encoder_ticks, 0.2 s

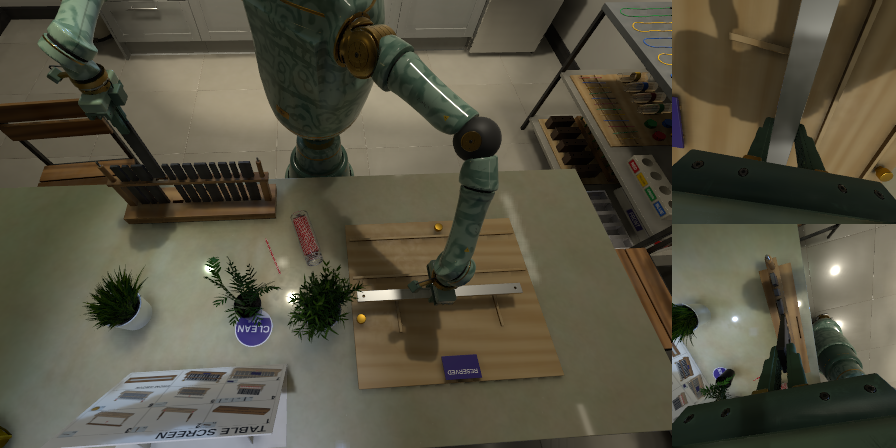R joints 110 20 -104 74 138 -104 -54, 545 -115 380, 1 0 -100, -67 -74 -1, 9. L joints 23 89 -75 68 129 -45 -64, 205 684 67, -1 0 -100, -66 -75 1, 30. Torso joints 393. Base. Camera 623 680 1013, -35 -32 -88, -70 71 2
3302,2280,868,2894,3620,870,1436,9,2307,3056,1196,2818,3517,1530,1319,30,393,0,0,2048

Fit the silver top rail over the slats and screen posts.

3296,2290,868,2911,3609,879,1438,0,2310,3071,1200,2834,3513,1521,1330,1,393,0,0,2048
